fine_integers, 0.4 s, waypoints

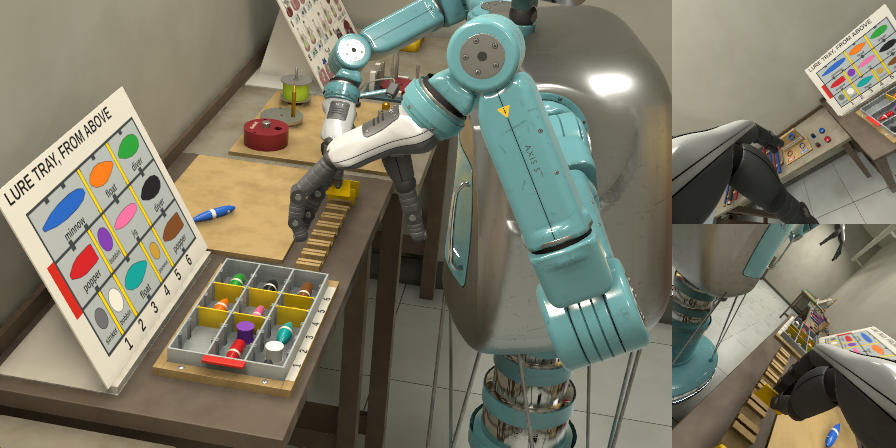R 322 -313 82, 3 8 -100, 22 97 8, 0, tips 15 40 124, 21 52 126, 4 53 125. L 308 475 389, 0 0 -100, -100 0 0, 96, tips 15 12 123, 21 -106 124, 4 -106 125. Base. Camera 352 1483 900, -2 -89 -45, -100 -1 5
32216,-31334,8157,3458,31026,1300,0,1512,4003,12413,2078,5246,12551,411,5345,12501,30847,47515,38897,-22193,22232,-35,9600,1513,1197,12310,2121,-10565,12424,412,-10619,12530,0,0,0

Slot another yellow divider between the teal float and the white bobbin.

34672,-17238,9271,3453,31034,1324,14,1615,5049,12046,2017,4450,12249,433,4965,12325,30870,47531,38882,-22196,22236,-37,9600,1513,1197,12310,2121,-10565,12424,411,-10619,12530,12,-18,2
